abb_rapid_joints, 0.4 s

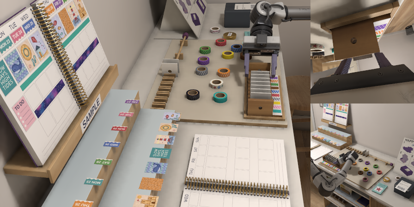R joints 89 60 -99 119 -66 77 -73, 574 28 69, -14 83 -54, -99 -17 0, 68. Torso joints 647. Camera 442 1105 647, 35 -77 -53, -93 -37 -8
MoveAbsJ [89.3,60.4,-98.8,118.9,-66.2,76.9,-72.8], vmax, fine, tool0;
g_MoveTo 68.0;
Set_torso [646.7];

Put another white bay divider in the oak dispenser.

MoveAbsJ [87.4,63.0,-94.3,120.5,-63.1,78.1,-70.0], vmax, fine, tool0;
